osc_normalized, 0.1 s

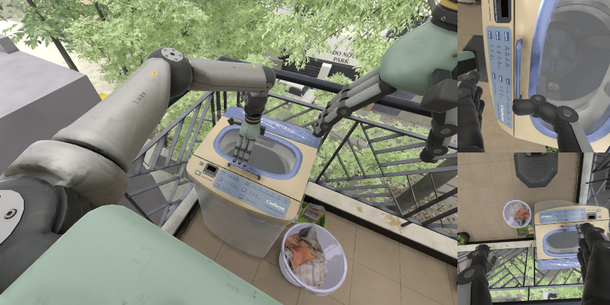R 406 -63 1402, 0 0 -100, 0 100 0, 126, tips 0 -75 145, 23 74 147, 0 74 147, -23 74 147. L 615 208 1004, -12 -1 -99, 99 1 -12, 48, tips 0 -15 118, 23 -81 144, 0 -81 144, -23 -81 144. Camera 124 37 1607, 56 30 -77, 47 -88 0

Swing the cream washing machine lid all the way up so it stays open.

[0.000, 0.000, 0.000, 0.000, 0.000, 0.000, -1.00, 0.000, 0.000, 0.000, 0.000, 0.000, 0.000, 0.000, 0.000, 0.000, 0.000, 0.000, 0.000, -0.008, 0.004, -0.101, -0.001, 0.001, -0.007, 0.23, 0.000, 0.000, 0.000, 0.000, 0.000, 0.000, 0.000, 0.000, 0.000, 0.000, 0.000, 0.000]
